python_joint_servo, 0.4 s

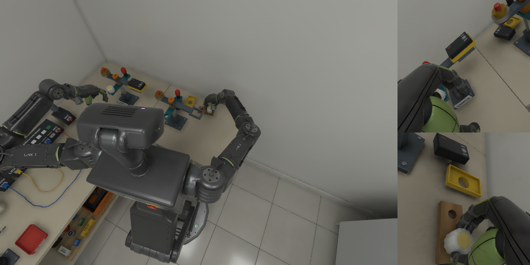R joints 70 24 -84 56 101 -48 -44, 606 -97 45, 0 -1 -100, 43 90 -1, 32, tips 15 22 124, 24 69 125, 6 70 125, -10 40 61, -21 40 55. L joints 83 114 -67 129 102 -64 2, 308 409 297, 1 -1 -100, -97 26 -1, 45, tips 15 -16 124, 24 -77 125, 6 -77 125, -10 -40 66, -22 -39 59. Torso joints 452. Base. Camera -96 -225 1017, 46 14 -88, 27 -96 -1
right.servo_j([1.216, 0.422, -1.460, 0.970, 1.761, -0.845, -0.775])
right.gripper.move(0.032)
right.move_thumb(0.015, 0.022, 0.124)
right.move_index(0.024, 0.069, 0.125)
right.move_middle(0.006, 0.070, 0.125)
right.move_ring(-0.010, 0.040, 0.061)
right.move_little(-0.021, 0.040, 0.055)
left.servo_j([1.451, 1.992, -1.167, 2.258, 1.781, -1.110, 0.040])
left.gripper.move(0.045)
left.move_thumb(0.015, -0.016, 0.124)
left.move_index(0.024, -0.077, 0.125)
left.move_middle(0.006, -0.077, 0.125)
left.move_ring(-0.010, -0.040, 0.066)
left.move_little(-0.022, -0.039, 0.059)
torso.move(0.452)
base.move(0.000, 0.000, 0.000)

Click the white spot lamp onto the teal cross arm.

right.servo_j([1.326, 0.497, -1.489, 1.229, 1.653, -0.874, -0.475])
right.gripper.move(0.017)
right.move_thumb(0.018, 0.059, 0.110)
right.move_index(0.021, 0.050, 0.119)
right.move_middle(0.005, 0.052, 0.118)
right.move_ring(-0.010, 0.041, 0.057)
right.move_little(-0.021, 0.041, 0.052)
left.servo_j([1.451, 1.994, -1.168, 2.258, 1.781, -1.110, 0.038])
left.gripper.move(0.046)
left.move_thumb(0.015, -0.017, 0.124)
left.move_index(0.023, -0.077, 0.125)
left.move_little(-0.021, -0.039, 0.059)
